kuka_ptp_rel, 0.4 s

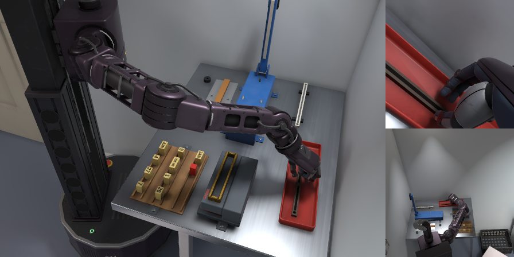R joints 100 51 -118 67 79 -43 43, 633 -380 31, 0 0 -100, 96 -29 0, 19, tips 12 24 104, 20 56 105, 5 55 105, -8 33 50, -18 33 46. Torso joints 562. Base. Camera 350 -996 778, 0 73 -68, 100 1 0

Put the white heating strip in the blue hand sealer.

PTP_REL {A1 7.70, A2 0.56, A3 -0.45, A4 3.08, A5 1.04, A6 -5.46, A7 -0.20}
GRIP(20.7)
SET_middle({middle_x 0.0, middle_y 1.1, middle_z 0.0})
SET_ring({ring_x 0.1, ring_y -0.2, ring_z 1.0})
